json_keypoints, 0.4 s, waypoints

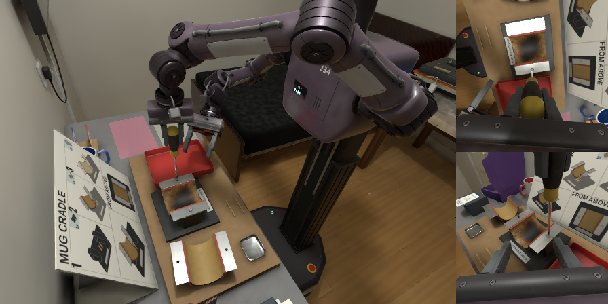R 442 -100 169, 59 66 -46, 74 -67 -1, 70. L 524 -70 261, 0 0 -100, 97 -25 0, 29. Base. Camera 666 485 735, -37 -64 -67, -90 44 8
{"right": {"points": [371.5, -179.1, 224.4, 408.8, -69.7, 169.2, 475.5, -129.5, 168.5]}, "left": {"points": [524.0, -70.2, 381.4, 547.2, -76.0, 261.3, 499.9, -64.0, 261.4]}, "base": [0.0, 0.0, 0.000]}

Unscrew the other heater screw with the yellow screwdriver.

{"right": {"points": [371.6, -179.2, 224.4, 408.9, -69.8, 169.1, 475.6, -129.6, 168.4]}, "left": {"points": [523.7, -70.2, 382.0, 527.6, -79.2, 262.0, 520.2, -60.6, 262.0]}, "base": [-0.1, 0.1, 0.000]}
